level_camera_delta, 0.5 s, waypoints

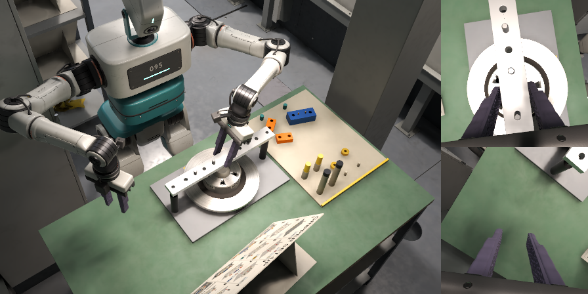R -266 1201 706, 0 100 0, 90 0 -44, 44. L 49 1248 919, -23 96 -16, -60 0 80, 48. Base. Camera 1414, 3 79 61, 100 -3 0

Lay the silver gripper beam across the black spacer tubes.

R500500500 L499523501500500500490 B500500500
